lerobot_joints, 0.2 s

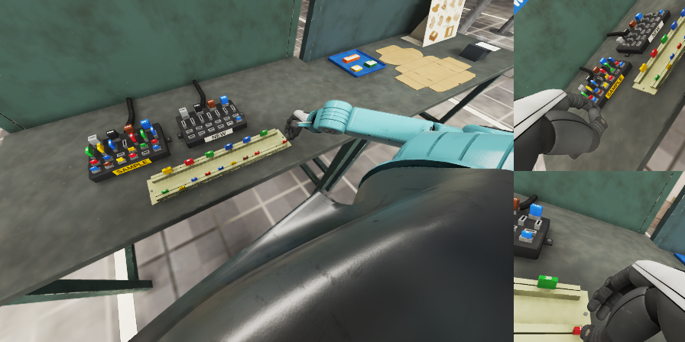R joints -28 65 14 128 25 -58 85, 404 -415 63, 24 23 -94, 78 -62 5, 16, tips 15 31 124, 24 63 125, 6 63 125. L joints 78 93 -61 139 85 -63 25, 365 302 238, 0 0 -100, -91 42 0, 0, tips 33 -78 95, 29 -110 121, 6 -40 64. Torso joints 345. Base. Camera 111 -42 527, 43 -33 -84, -61 -80 0
{"right_j1.pos": -27.8, "right_j2.pos": 65.3, "right_j3.pos": 13.7, "right_j4.pos": 128.1, "right_j5.pos": 24.9, "right_j6.pos": -57.9, "right_j7.pos": 85.1, "right_grip.pos": 17, "right_thumb_x.pos": 15.4, "right_thumb_y.pos": 31.4, "right_thumb_z.pos": 123.8, "right_index_x.pos": 23.6, "right_index_y.pos": 63.0, "right_index_z.pos": 124.9, "right_middle_x.pos": 6.3, "right_middle_y.pos": 62.8, "right_middle_z.pos": 124.8, "left_j1.pos": 78.1, "left_j2.pos": 93.0, "left_j3.pos": -60.8, "left_j4.pos": 139.3, "left_j5.pos": 84.7, "left_j6.pos": -62.8, "left_j7.pos": 25.0, "left_grip.pos": 0, "left_thumb_x.pos": 32.6, "left_thumb_y.pos": -78.2, "left_thumb_z.pos": 94.7, "left_index_x.pos": 28.7, "left_index_y.pos": -109.6, "left_index_z.pos": 121.3, "left_middle_x.pos": 5.6, "left_middle_y.pos": -39.9, "left_middle_z.pos": 63.7, "t1.pos": 344.9, "forward.pos": 0.0, "left.pos": 0.0, "turn_left.pos": 0.0}

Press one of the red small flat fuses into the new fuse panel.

{"right_j1.pos": -28.4, "right_j2.pos": 71.3, "right_j3.pos": 11.8, "right_j4.pos": 126.0, "right_j5.pos": 27.6, "right_j6.pos": -54.0, "right_j7.pos": 80.3, "right_grip.pos": 8, "right_thumb_x.pos": 15.5, "right_thumb_y.pos": 37.1, "right_thumb_z.pos": 122.7, "right_index_x.pos": 23.6, "right_index_y.pos": 60.4, "right_index_z.pos": 124.7, "right_middle_x.pos": 6.3, "right_middle_y.pos": 59.4, "right_middle_z.pos": 124.5, "left_j1.pos": 77.8, "left_j2.pos": 92.9, "left_j3.pos": -61.1, "left_j4.pos": 139.3, "left_j5.pos": 84.3, "left_j6.pos": -62.5, "left_j7.pos": 25.0, "left_grip.pos": 0, "left_thumb_x.pos": 32.5, "left_thumb_y.pos": -78.4, "left_thumb_z.pos": 94.7, "left_index_x.pos": 28.6, "left_index_y.pos": -108.7, "left_index_z.pos": 121.3, "left_middle_x.pos": 5.5, "left_middle_y.pos": -40.3, "left_middle_z.pos": 64.0, "t1.pos": 346.7, "forward.pos": 0.0, "left.pos": 0.0, "turn_left.pos": 0.0}
